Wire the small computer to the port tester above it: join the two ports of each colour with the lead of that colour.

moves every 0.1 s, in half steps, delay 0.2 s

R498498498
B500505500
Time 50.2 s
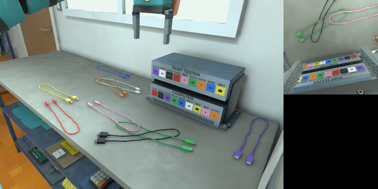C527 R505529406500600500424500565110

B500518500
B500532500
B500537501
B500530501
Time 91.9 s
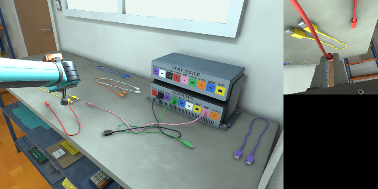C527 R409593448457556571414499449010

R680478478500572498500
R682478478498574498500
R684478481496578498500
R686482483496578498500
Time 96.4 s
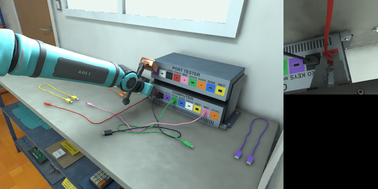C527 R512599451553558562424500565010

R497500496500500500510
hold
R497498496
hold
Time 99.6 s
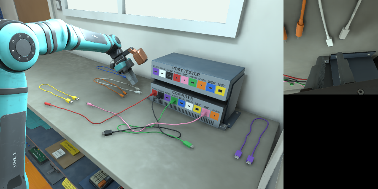C527 R491601480558577473541501591023

R511542495484502466500
R507544495
R502538496
R500524496
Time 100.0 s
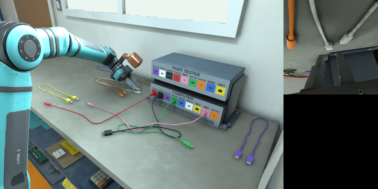C527 R493608479572560466543500590023

R500512496500500498477
hold
hold
R500498498
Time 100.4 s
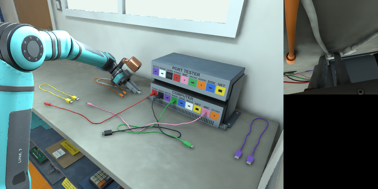C527 R493611479573558465542500591012

hold
R500488498
R500478498
R500460498
R500448498
R500444498
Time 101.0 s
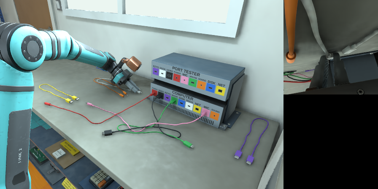C527 R493609479573558466542500591012

R500448496
R500462498
hold
hold
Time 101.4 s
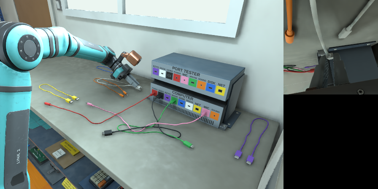C527 R493601479573559466542500591012

hold
hold
hold
R500496496
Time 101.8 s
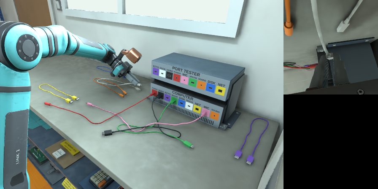C527 R493600479573558466542500591012

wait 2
R502474482503492508500
R505450462506484517500
R510428433512470530500
R513422409515458540500
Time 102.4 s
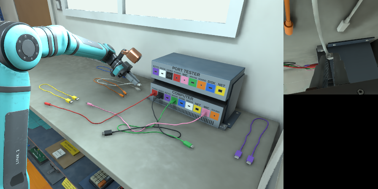C527 R493598478573560467541501591012

R515424393514448548500
R516428387512444552500
R522434386508442549500
R531442383505442543500
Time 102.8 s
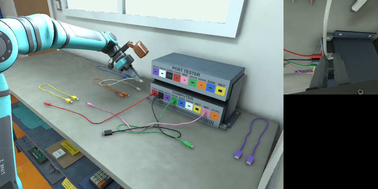C527 R496586464562578487518502598012

R543448380500440534500
R554454376499438524500
R568464373499438512500
R578472373500438500500
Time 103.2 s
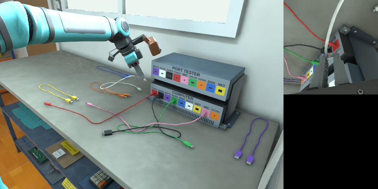C527 R502577445542591506484500599012

R588482376503440488500
R594492381508442481500
R596504393513446475500
R594518407518452472500
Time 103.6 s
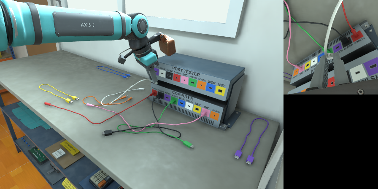C527 R515573424536591521451499587012

R587540434526460469500
R582562460531468466500
R570582491535478464500
R559590515533488464500
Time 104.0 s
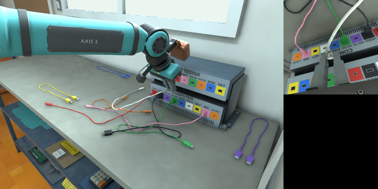C527 R531577411540581542429499571012

R549586528528496471500
R540574533519500480500
R533556530512500487500
R525542527
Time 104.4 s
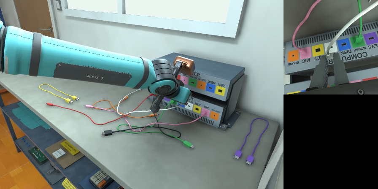C527 R541592413550564559424500565012

R514522518
hold
R500502504
hold
